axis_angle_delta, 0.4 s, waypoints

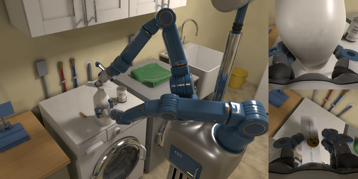R 259 -584 313, 15 -73 -67, -90 -38 22, 40, tips 0 -33 116, 15 29 117, -14 32 118. L 259 -550 116, -10 -95 -31, -99 10 1, 80, tips 0 52 116, 15 -52 118, -15 -51 117. Camera 847 340 932, -58 -62 -54, -74 68 2

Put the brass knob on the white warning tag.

right position: 0.0 0.2 0.3; rotation: 0.29 -0.07 -0.95 0.5; gripper: 4.6; thumb: 0.0 -0.3 0.0; index: 0.0 0.5 0.0; middle: 0.0 0.2 0.0
left position: -0.1 0.0 0.0; rotation: 0.11 -0.09 0.99 0.3; gripper: 6.6; thumb: 0.0 -0.4 0.0; index: 0.0 0.3 0.0; middle: 0.0 0.2 0.0
